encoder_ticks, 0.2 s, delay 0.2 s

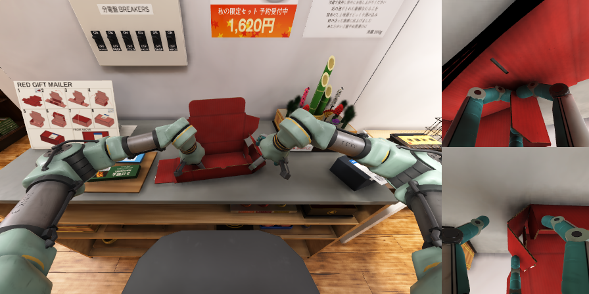R joints 76 43 -70 123 -153 109 148, 515 -159 75, 45 13 -88, 25 93 26, 100, tips 0 -58 146, 50 29 147, -50 29 146. L joints 76 30 -81 105 -150 102 136, 551 98 2, 34 -8 -94, -5 99 -10, 3, tips 0 11 130, 1 -8 131, -10 -4 133. Torso joints 256. Base. Head 0 42. Camera 106 0 498, 74 0 -67, 0 -100 0
2911,2540,1247,3446,309,3287,3728,100,0,-58,146,50,29,147,-50,29,146,2916,2392,1126,3245,337,3208,3591,3,0,11,130,1,-8,131,-10,-4,133,256,0,0,2048,2047,2525

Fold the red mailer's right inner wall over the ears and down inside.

2884,2555,1281,3404,398,3182,3589,100,0,-58,146,49,31,147,-50,29,146,2898,2389,1119,3238,331,3194,3593,0,0,5,129,-1,0,126,0,0,126,255,0,0,2048,2047,2525
